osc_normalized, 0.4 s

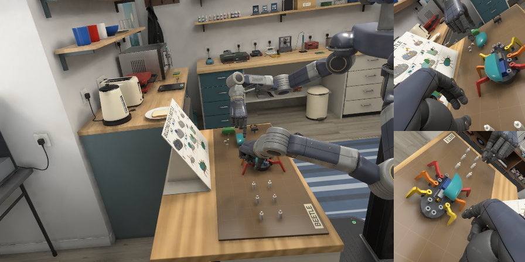R 532 -134 933, 0 -3 -100, 1 100 -3, 71, tips 15 -12 123, 15 105 124, 6 43 74, -10 40 66, -21 39 60. L 530 177 941, 9 -24 -97, -33 91 -26, 16, tips 15 -31 124, 23 -62 125, 6 -62 125, -10 -40 66, -21 -39 60. Base. Camera 643 1006 1480, 8 -90 -42, -99 -4 -12

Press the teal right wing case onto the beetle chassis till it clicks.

[0.108, -0.373, -0.193, -0.003, 0.000, 0.023, -0.48, 0.000, 0.000, 0.000, 0.000, 0.000, 0.000, 0.000, 0.000, 0.000, 0.000, 0.000, 0.000, 0.000, 0.000, 0.000, 0.000, -0.003, 0.001, 0.000, 0.000, 0.000, 0.65, 0.000, 0.000, 0.000, 0.000, 0.000, 0.000, 0.000, 0.000, 0.000, 0.000, 0.000, 0.000, 0.000, 0.000, 0.000, 0.000, 0.000, 0.000]
